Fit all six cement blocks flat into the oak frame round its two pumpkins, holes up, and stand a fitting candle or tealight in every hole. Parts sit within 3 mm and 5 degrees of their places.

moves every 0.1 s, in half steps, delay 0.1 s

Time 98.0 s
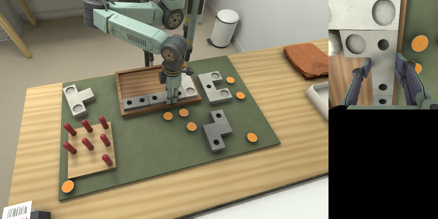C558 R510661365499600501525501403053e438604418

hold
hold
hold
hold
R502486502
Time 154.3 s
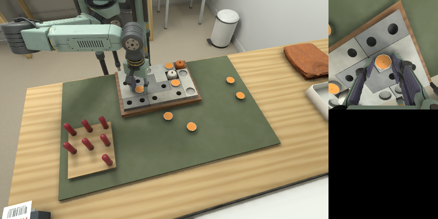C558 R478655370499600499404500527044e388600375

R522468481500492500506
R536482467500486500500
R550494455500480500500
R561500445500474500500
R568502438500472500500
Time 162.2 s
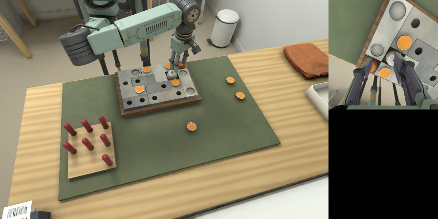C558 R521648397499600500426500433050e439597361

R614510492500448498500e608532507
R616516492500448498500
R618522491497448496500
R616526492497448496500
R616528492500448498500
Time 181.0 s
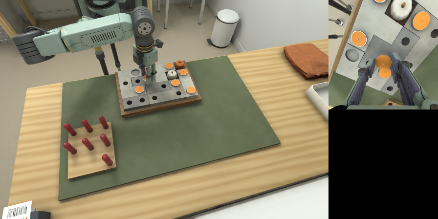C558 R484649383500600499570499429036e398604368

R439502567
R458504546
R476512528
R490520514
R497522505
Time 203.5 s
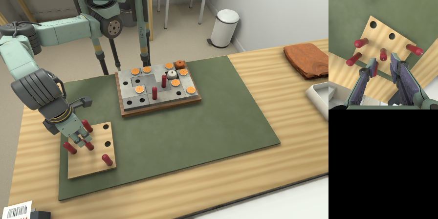C558 R436641307501600500570500428033e384604377

R500510500
R500522500
R502534498
R502540500
R500538500
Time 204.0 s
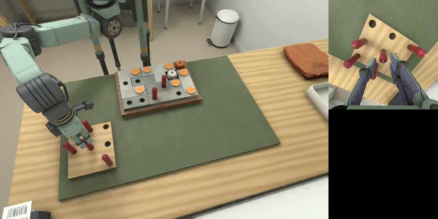C558 R436646307500600500570500428033e383606377

R500536500
R500526500
R500516500500500500483
R500510500
R500506500
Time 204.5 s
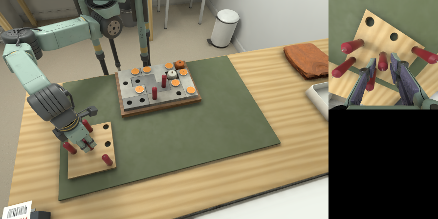C558 R436654307500600500570500428033e381610377

hold
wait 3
R500500500500500500496
hold
hold
R500490500
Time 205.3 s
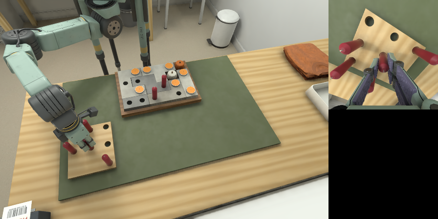C558 R436655307500600500570500428019e381611377

R500478500
R500462500
R502450502
R509446509
R519452522
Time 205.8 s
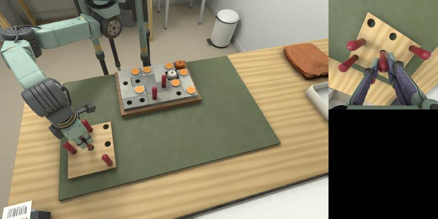C558 R436647307500600500570500428019e383607377

R536468539
R553484557
R569494575
R579500588
R586500597
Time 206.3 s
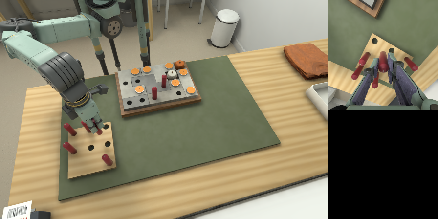C558 R448639320500600500570500428019e383602379

R588500597
R588500595
R588500595
R577500584
R564502568
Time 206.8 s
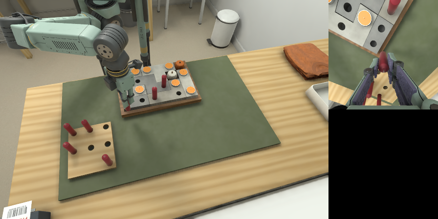C558 R471640346499600499570500428019e388597377

R543508546
R526512527
R514514512
R505512503
R500506500
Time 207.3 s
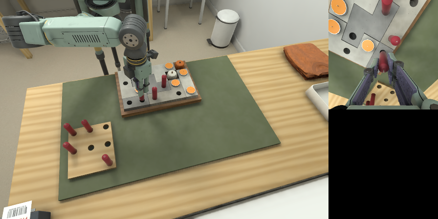C558 R481642357500600500570500428019e394595374

hold
hold
R500502500
R500506500
R500510500
R500510500
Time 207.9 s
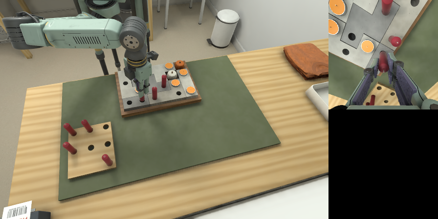C558 R481643357500600500570500428019e394595374

R500510500
R500510500
R500510500
R500510500
R500508500
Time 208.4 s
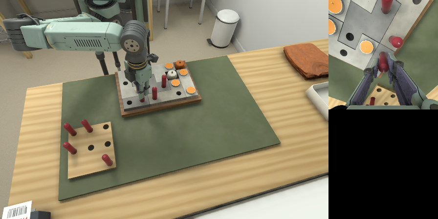C558 R481646357500600500570500428019e393596374

R500508500
R500510500
R500510500
R500508500
hold
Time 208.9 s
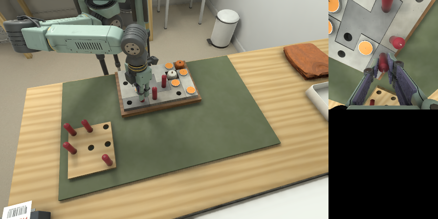C558 R481649357500600500570500428019e393598373

hold
hold
R500500500500500500510
R500500500500500500509
hold
hold
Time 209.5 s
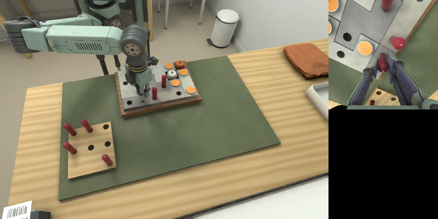C558 R481649357500600500570500428024e393598373

hold
hold
hold
hold
hold
R500490500
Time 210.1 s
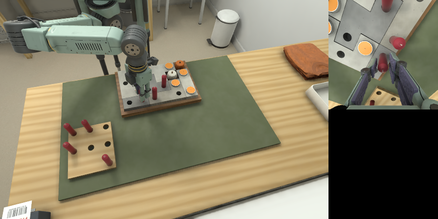C558 R481649357500600500570500428028e393598373

R500478500
R500460500
R498446498
R491438493
R480440487
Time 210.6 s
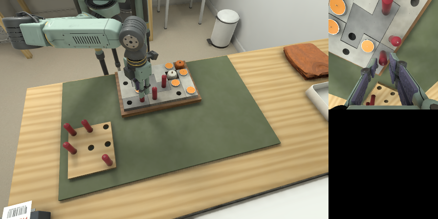C558 R481641357500600500570500428028e394595374

R460458475
R442474464500500500505
R422494450
R411512444e451522527
R402522439
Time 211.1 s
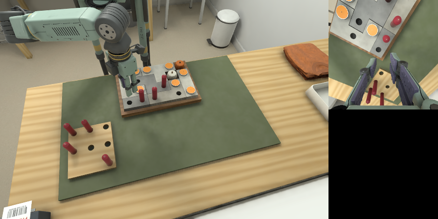C558 R469631349501600500570500428033e387595379

R404526439
R407526441
R407526442
R416526447e474500528
R431522455e484484527
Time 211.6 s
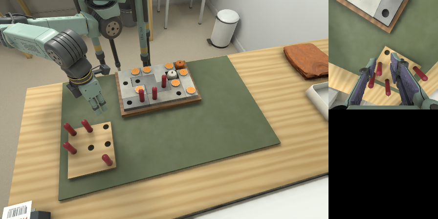C558 R443638333501600500570500428033e375603386

R454512472e492494513
R473508484
R487504492
hold
hold
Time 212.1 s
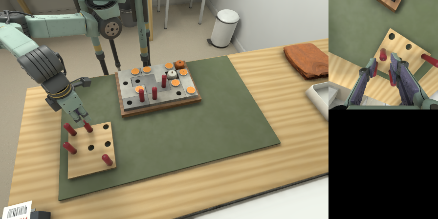C558 R431641325501600500570500428033e372602390

hold
R502512500
R502522500
R500532500
R500538500
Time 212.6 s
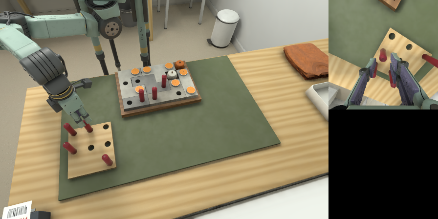C558 R431644325500600500570500428033e371604389

R500540500
R500536500
R500526500
R500516500500500500483
R500510500
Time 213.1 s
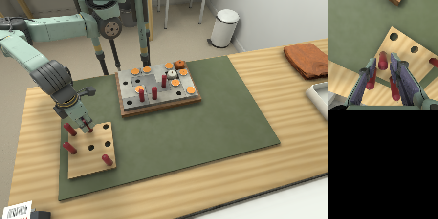C558 R431653325500600500570500428033e370608389

R500506500
hold
hold
R502492502
R502480502500500500496
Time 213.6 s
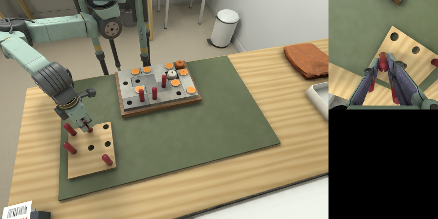C558 R431654325500600500570500428019e369609389

R500460500
R500446500
R507440509
R517444522
R530460540
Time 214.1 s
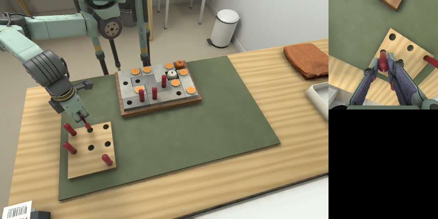C558 R432643326500600500570500428019e371603390

R545476560
R560490580
R572496593
R577500600
R575500600
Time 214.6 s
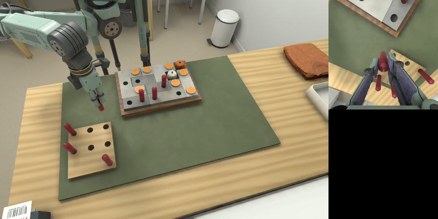C558 R445637344500600499570500428019e372597392

R575500600e522468497
R577502602e529480480
R574502597e535498463
R569504587e542508452
R552514567e538516454
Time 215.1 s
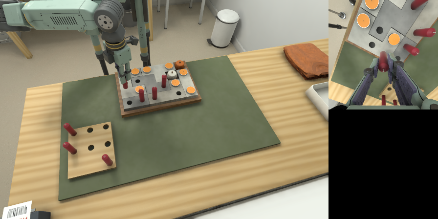C558 R466637371499600499570500428019e379592388

R538522551e529512466
R522522529
R510516513
R503510504
hold
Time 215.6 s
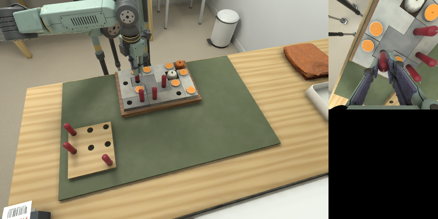C558 R475642383500600500570500428019e385594381

hold
hold
R500502500
R500506500
R500508500
R502510500
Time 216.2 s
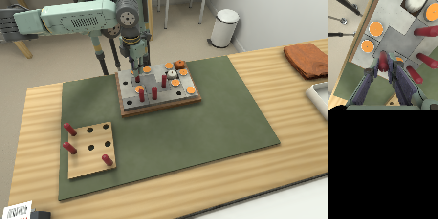C558 R475643383500600500570500428019e385594381

R502510500
R500510500
R500510500
R500510500
R500508500
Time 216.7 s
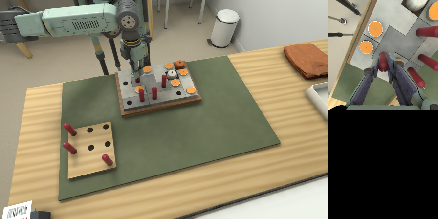C558 R475646383500600500570500428019e385595380

R500508500
R500510500
R500510500
R500508500
hold
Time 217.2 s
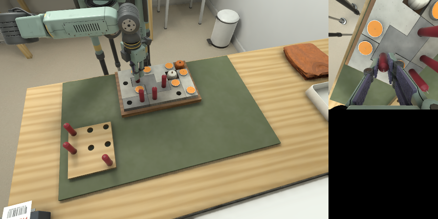C558 R475649383500600500570500428019e385596380

hold
hold
R500500500500500500510
R500500500500500500509
hold
hold
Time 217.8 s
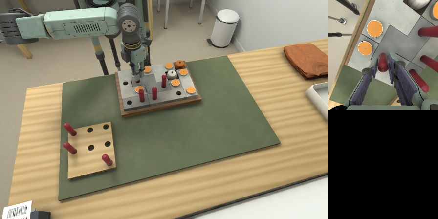C558 R475649383500600500570500428024e385596380

hold
hold
R500490500
R500478500
R500460500
R498446498
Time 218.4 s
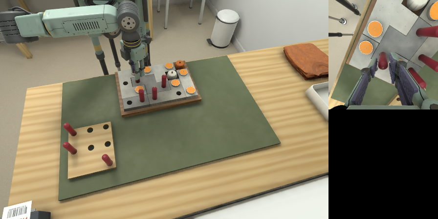C558 R475646383500600500570500428028e385595380

R493438491
R483442482
R467460466
R453480450500500502505
R436498432
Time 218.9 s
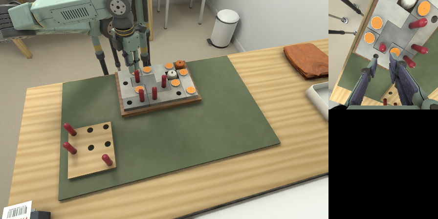C558 R469632378500600500570500428028e383593383

R426510422
R421516416500500500500e453520539
R421516416e460506544
R419516416e467502539
R419516416e475498534
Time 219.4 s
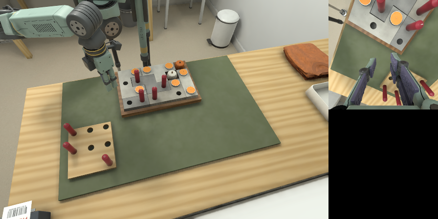C558 R451634358500600501570500428033e372600391

R419516414e481500525
R421516416
R422516418
R424518418e499494506
R433516429e503482506
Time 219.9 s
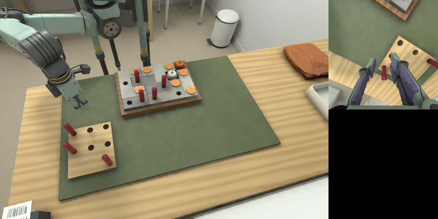C558 R428639334501600501570500429033e367603395

R443510441
R464508459
R478508473
R492502487
hold
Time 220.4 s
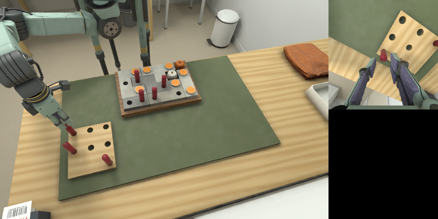C558 R416641321500600501570500428033e368602394

R500500500
hold
R500502500
R502510500
R502520500
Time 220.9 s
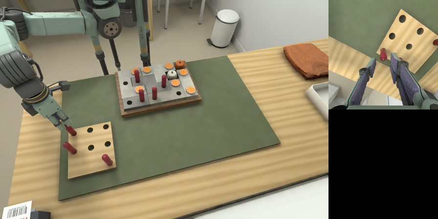C558 R416642321500600500570500428033e368603394

R500532500
R498538500
R500540500
R500536500
R500526500
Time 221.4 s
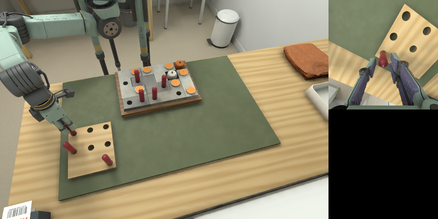C558 R416651321500600500570500429033e366607394

R500518500500500500483
R500510500
R500504500
hold
hold
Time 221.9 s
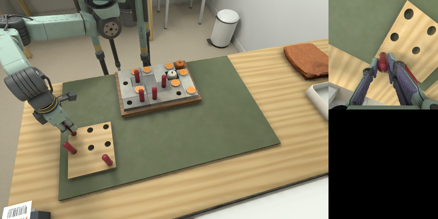C558 R416655321500600500570500429020e365609394

hold
hold
R500500500500500500496
hold
hold
R500490500
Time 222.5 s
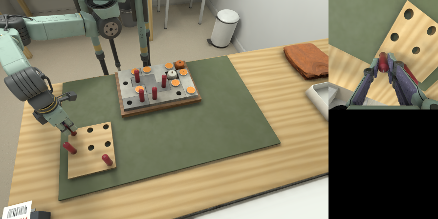C558 R416655321500600500570500429019e365609394

R500478500
R500462500
R502448502
R508442511
R517444522
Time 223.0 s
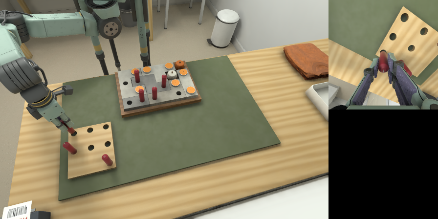C558 R416645322500600500570500428019e367605394

R532460542
R547478560
R562492578
R572498593
R579500602
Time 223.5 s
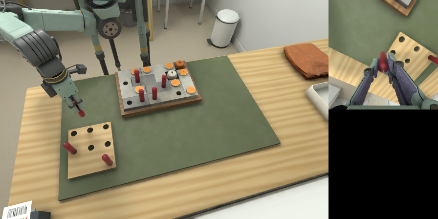C558 R429637337499600499570500429019e366599398

R582500606
R579500602e509472509
R577500600e515468506
R577502598e518488483
R571504589e519506465
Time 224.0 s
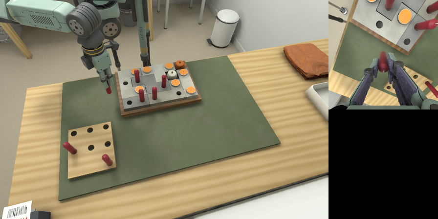C558 R450637365499600499570500428019e368592402

R555514571e520504469
R540522551e516510469
R525522531e508524469
R510518513e503526477
R503510504e500518488
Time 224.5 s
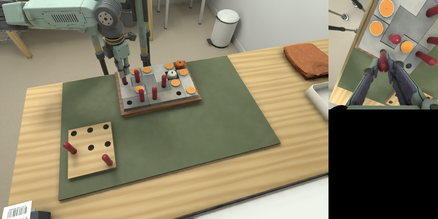C558 R461642380500600500570500429019e373594393

R502502500
hold
hold
hold
R500504500
R500508500
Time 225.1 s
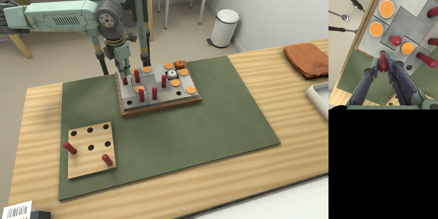C558 R461643380500600500570500429019e373596392

R500510500
R500510500
R500510500
R500510500
R500510500
